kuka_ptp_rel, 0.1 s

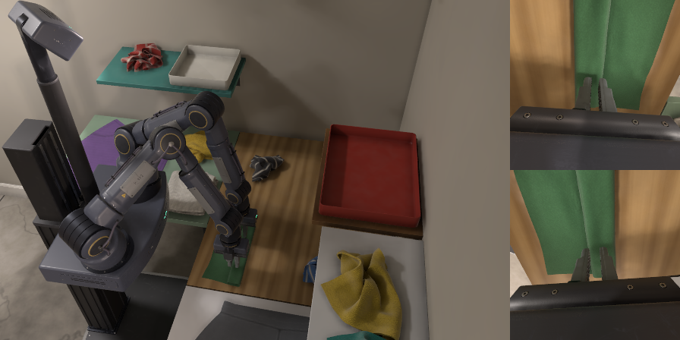R joints -57 82 -48 100 -118 -36 74, 427 -16 790, 2 0 -100, 100 -6 2, 15. L joints -23 62 -20 106 -7 17 -74, 433 116 790, 2 0 -100, -100 6 -2, 10. Torso joints 569. Base. Camera 681 -927 2154, -13 70 -70, 99 16 -2

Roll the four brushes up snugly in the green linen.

R: PTP_REL {A1 -0.30, A2 -0.31, A3 0.63, A4 1.06, A5 0.79, A6 1.12, A7 -0.66}
L: PTP_REL {A1 0.33, A2 -0.17, A3 0.64, A4 0.99, A5 -3.57, A6 -0.98, A7 3.52}
L: GRIP(16.5)
SET_torso({t1 0.8})
